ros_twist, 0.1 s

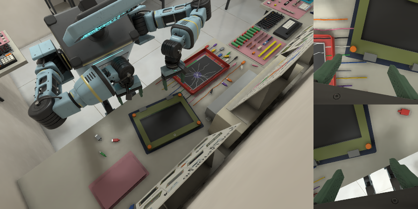R 409 -20 180, 1 0 -100, -16 -99 0, 90. L 443 216 141, 20 -3 -98, -14 -99 0, 90. Base. Camera 880 -167 907, -44 27 -86, 57 82 -4

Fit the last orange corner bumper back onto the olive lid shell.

right_twist: {linear: {x: 0.000, y: 0.000, z: 0.000}, angular: {x: 0.00, y: 0.00, z: 0.00}}
right_gripper: {position: 0.090}
left_twist: {linear: {x: 0.000, y: 0.000, z: 0.000}, angular: {x: 0.00, y: 0.00, z: 0.00}}
left_gripper: {position: 0.090}
cmd_vel: {linear: {x: 0.000, y: 0.000}, angular: {z: 0.00}}
